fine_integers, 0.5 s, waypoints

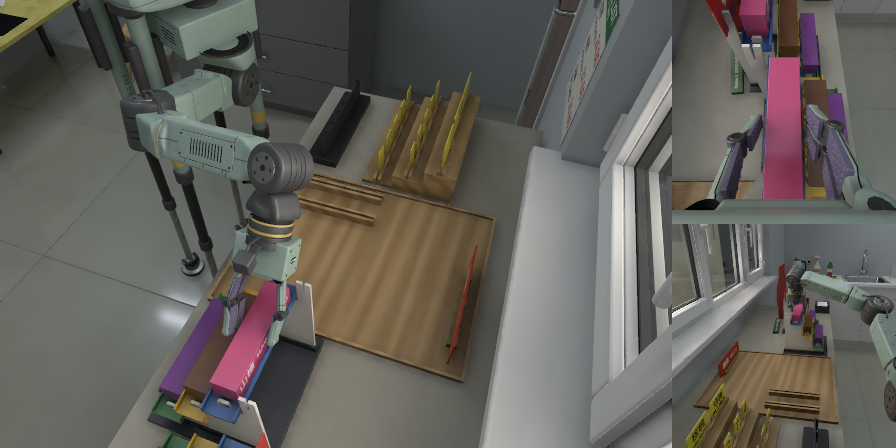R 818 -378 222, 26 -52 -81, -90 -44 0, 54. Base. Camera 1171 -540 897, -47 44 -76, 69 73 0
81830,-37780,22220,23101,-14379,7456,5438,0,0,0

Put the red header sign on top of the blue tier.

80819,-32051,26537,23045,-14329,7527,2837,0,-20,0
